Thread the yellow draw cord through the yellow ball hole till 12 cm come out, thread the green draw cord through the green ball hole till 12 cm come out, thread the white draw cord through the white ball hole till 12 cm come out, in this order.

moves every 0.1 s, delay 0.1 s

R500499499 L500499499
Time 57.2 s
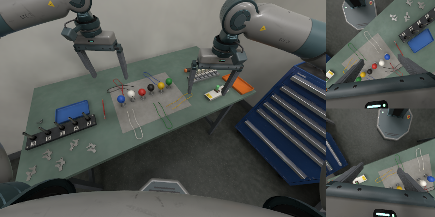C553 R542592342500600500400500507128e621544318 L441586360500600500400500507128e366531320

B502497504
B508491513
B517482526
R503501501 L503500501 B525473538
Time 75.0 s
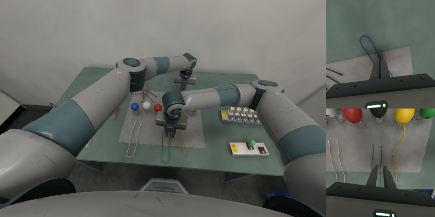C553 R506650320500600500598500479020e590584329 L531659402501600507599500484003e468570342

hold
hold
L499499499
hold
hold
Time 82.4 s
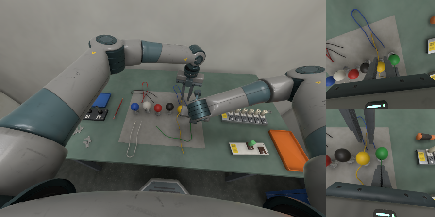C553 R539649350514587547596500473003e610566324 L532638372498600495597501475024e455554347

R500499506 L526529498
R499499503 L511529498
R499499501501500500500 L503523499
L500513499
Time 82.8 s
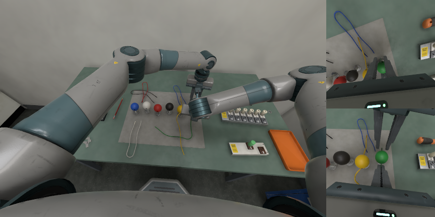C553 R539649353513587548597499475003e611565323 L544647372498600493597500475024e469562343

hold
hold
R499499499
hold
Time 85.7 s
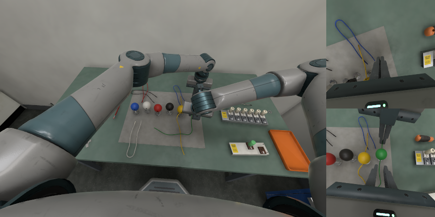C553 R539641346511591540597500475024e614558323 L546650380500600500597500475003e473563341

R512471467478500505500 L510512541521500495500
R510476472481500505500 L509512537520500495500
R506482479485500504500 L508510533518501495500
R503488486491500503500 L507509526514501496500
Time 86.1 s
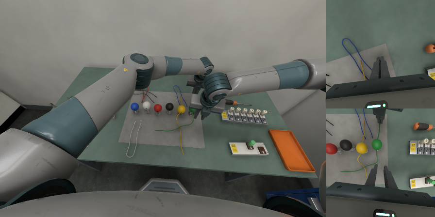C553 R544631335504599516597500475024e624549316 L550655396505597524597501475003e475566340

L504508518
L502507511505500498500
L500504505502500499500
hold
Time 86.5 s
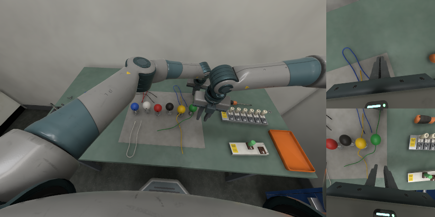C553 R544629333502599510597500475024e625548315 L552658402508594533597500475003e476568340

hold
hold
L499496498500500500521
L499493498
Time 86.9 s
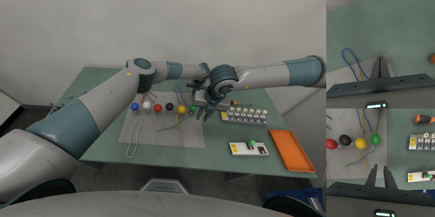C553 R544629333502599510597500475024e625548315 L552658403508594533597500475003e476568339

L496486498499499500500
L492478497
L485465494497498500500
L478454491496498500496
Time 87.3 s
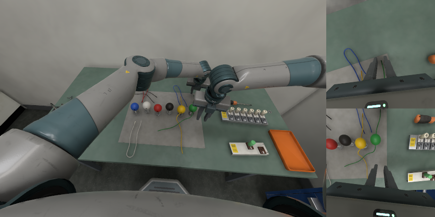C553 R544629333502599510597500475024e625548315 L551655403508594533597500476024e474566340

L465452487495498501500
L454458482494498501500
L443471478493497501500
L437482475492497501500
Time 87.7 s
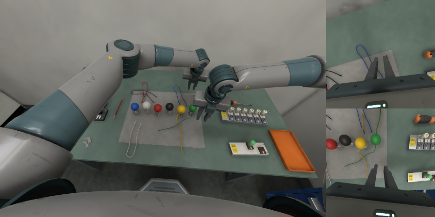C553 R544629333502599510597500475024e625548315 L542640399507596529597500478020e461555346

L434489474492497501500
Re500501499 L433492473492497502500e439487503
L433493473492497502500e441489500
L433493473492497502500e439489496
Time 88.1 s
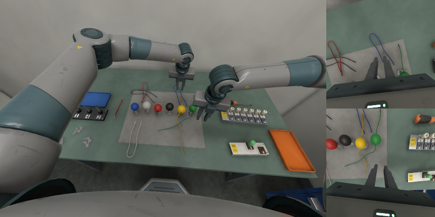C553 R544629333502599510597500475024e626548314 L518635390505598520598499482020e434547349

Re499497501 L433494472492497501500e441493494
L434494470492498501500e441494491
L436495466493498501500e442493488
L438497462493498502500
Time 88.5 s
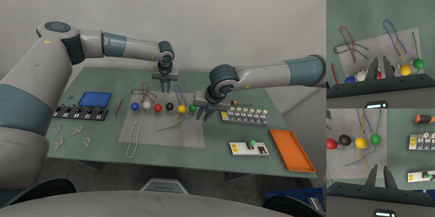C553 R544629333502599510597500475024e626547315 L499633383503599514599499484020e418544347

L442499457494498502500
L446500452494498502500
L451501447495498501500
L454503444495498501500
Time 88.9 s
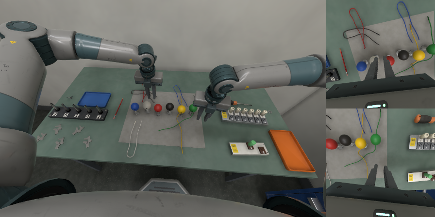C553 R545629333502599510597500475024e626547315 L477633367501600507599499487020e395542340

L457505442495498501500
L459508441e461505478
L463516441496499501500e464508479
L467523444497499501500e469512481
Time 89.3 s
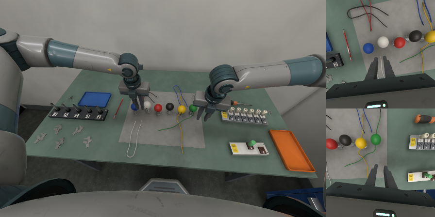C553 R545629333502599510597500475024e626547315 L464634351501600503599499489020e383543334

L473532449
L479535457
L485531467
L491522478499500500500
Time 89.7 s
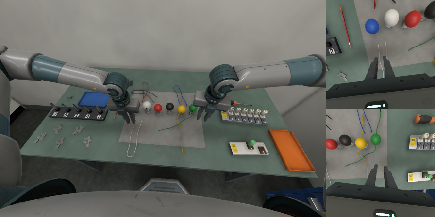C553 R545629333502599510597500475024e626547315 L454644334500600501599500490020e374549328

L495512488
L498505494
hold
hold
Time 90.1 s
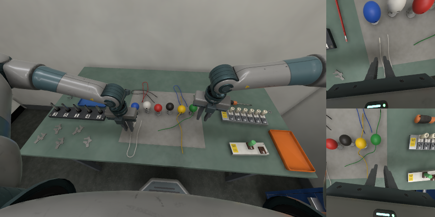C553 R545629333502599510597500475024e626547315 L452650329500600500599500490020e372554326

hold
hold
hold
L501499500
hold
hold
L501500499
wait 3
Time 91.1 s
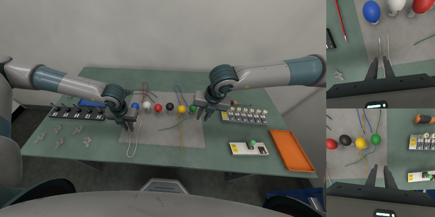C553 R545629333502599510597500475024e626547315 L452650329500600500599500490020e372554327

L500503499
L500508499
L500517499
L499524498e505514502
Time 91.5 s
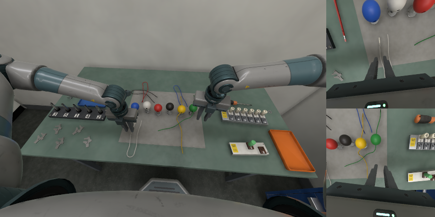C553 R545629333502599510597500475024e626547315 L452651329500600500599500490020e372555327

L499524498
L500518499
L500511499500499500500
L500506499
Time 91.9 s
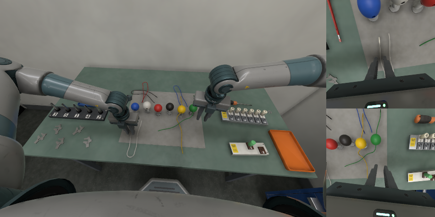C553 R545629333502599510597500475024e626547315 L452659328500600500599500490020e373559327

L500504499
L500503499
L500502499
hold
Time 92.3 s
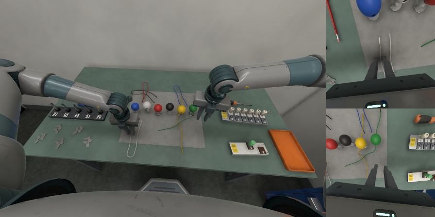C553 R545629333502599510597500475024e626547315 L452661329500600500600500491020e374561327

L500500499500500500480
hold
hold
hold
R499499500 L500500499
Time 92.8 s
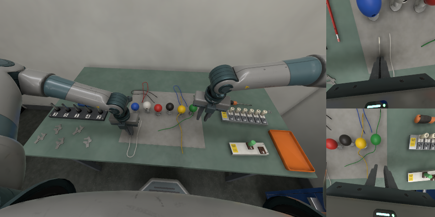C553 R545629333502599510597500475024e626547315 L452661329500600500600500491003e374561327

R495500504499499500500 L502494500502500500500
R489502510499498500500 L506487501505499500500
R477504520498496500500 L515476504511497500500
R465506530497493500500 L524470506516495500500
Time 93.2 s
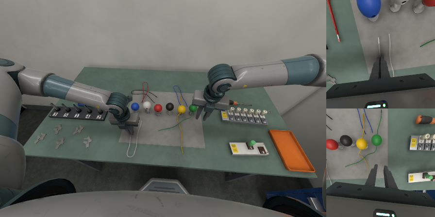C553 R543629335502600509597500476024e624548316 L452659329500600502600500491003e374560328

R456507539497491500500 L533473509520493500500e537500524
R451508544497490500500 L539480510521493500500e549507529
R449509546497490501500 L541485512522493499500e555512529
R449509546497490501500 L538487513521493499500
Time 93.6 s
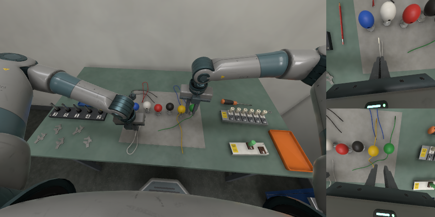C553 R530632347502600505599499485024e611549326 L462651332499598522600501498003e384560334

R450508544497490501500 L526491513517494499500
R454507540497491501500 L514494514512496500500
R463505532499493501500 L505497510
R474504522500495501500
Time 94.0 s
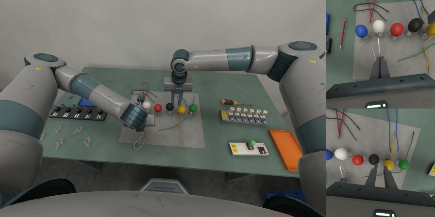C553 R513635362501600500600499497024e592553334 L472648336497591541600500505003e399565340

R487502512 L500499501501500500500
R495500504
hold
hold
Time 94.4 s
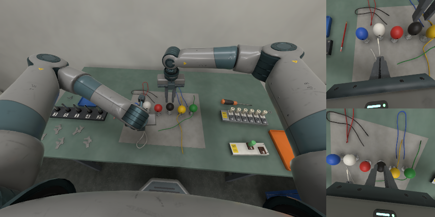C553 R507636368501600499600499501024e584554336 L472648338497590544600500506003e400565341

R501499499500500500500
hold
hold
L503503499
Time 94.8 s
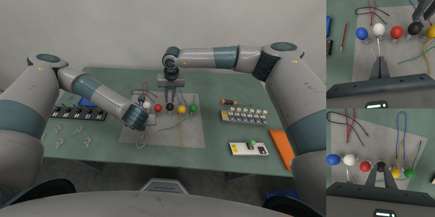C553 R507636368500600500600500501024e584554336 L472648338497590544600500506003e400565341

R500499499 L504506500
L506509500
L505508501
L504506500
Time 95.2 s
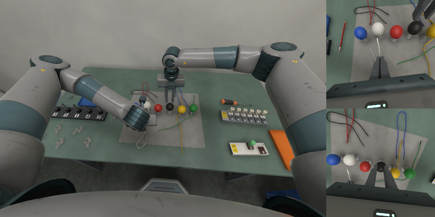C553 R507636368500600500600500501024e584554336 L474650338497590544600500506003e401567341

hold
hold
hold
hold
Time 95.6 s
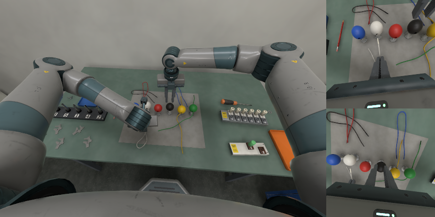C553 R507636368500600500600500501024e584554336 L474651338497590544600500506003e401568341

hold
hold
L500499502
L500500506
L500500509
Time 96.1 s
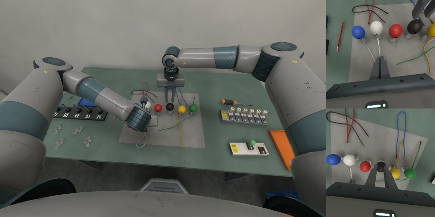C553 R507636368500600500600500501024e584554336 L474651338497590544600500506003e401568341

L500499510e496493500
L500498511
L499498511
L499498512
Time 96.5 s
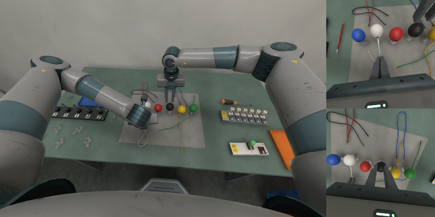C553 R507636368500600500600500501024e584554336 L474651342497590544600500506003e400566341

L500498512
hold
L500499504
hold
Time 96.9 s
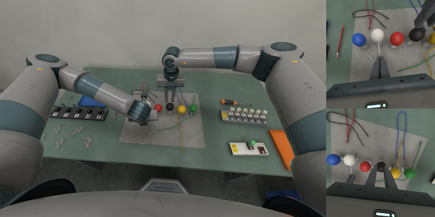C553 R507636368500600500600500501024e584554336 L474651346497590543600500506003e399565340

hold
hold
hold
R495500501 L500498505502501500500
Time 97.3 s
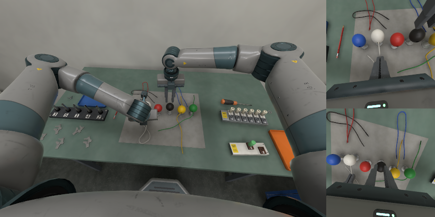C553 R507636368500600500600500501024e584554336 L474651347497590544600500506003e399565340

R487500503499499500500 L499496512503502500500
R473501507 L498495520504502500500e493491499
R460501511498499500500 L498494524505502500500
R449501515497500500500 L498495523504502500500
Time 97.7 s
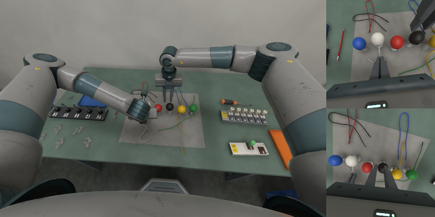C553 R503637369500600499600500502024e580555337 L473650350498589546600500504003e397564340

R442502517497500500500 L499495519504502500500
R441504517497500500500 L499497513
R445509515 L500498508
R459520509499500501500
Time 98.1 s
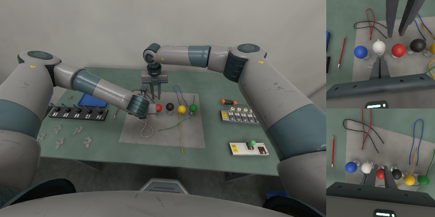C553 R485638375501600494600499502024e559557340 L473649357499587550600500502003e396562339

R474529503
R488529500
R496523499
R499513499
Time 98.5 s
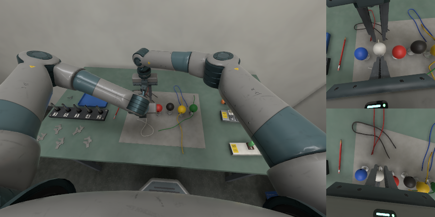C553 R473646377500600492600500502024e545563338 L473649358499587550600500502003e396562339

hold
hold
hold
hold
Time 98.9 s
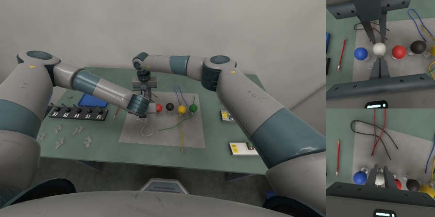C553 R473649377500600493600500502024e544565338 L473649358499587550600500502003e396562339

hold
hold
R502499499
R503498499
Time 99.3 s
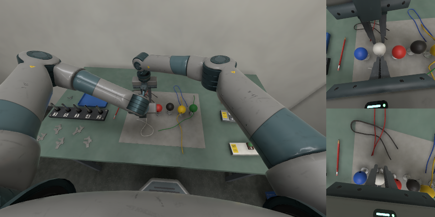C553 R473650377500600493600500502024e544565338 L473649358499587550600500502003e396562339

hold
hold
R502499498
hold
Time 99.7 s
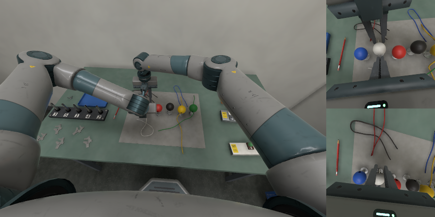C553 R473649377500600493600500502024e545565338 L473649358499587550600500502003e396562339

hold
R501499499500500500476
hold
hold
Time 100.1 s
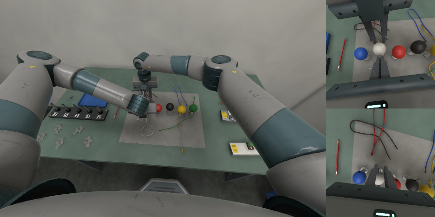C553 R473649377500600493600500502019e545565338 L473649358499587550600500502003e396562339

hold
L501499499500500500517
hold
hold
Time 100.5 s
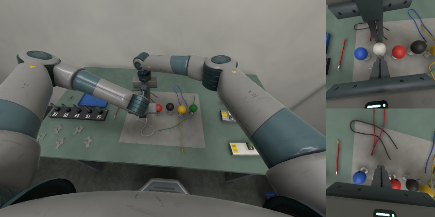C553 R473649377500600493600500502003e545565338 L473649358499587550600500502015e396562339

hold
L501498499
R501499505501500500500 L501494495499500500500
R501499512502500500500 L500488491497500500500
R500500527506500500500 L497478483493500500500e493479499
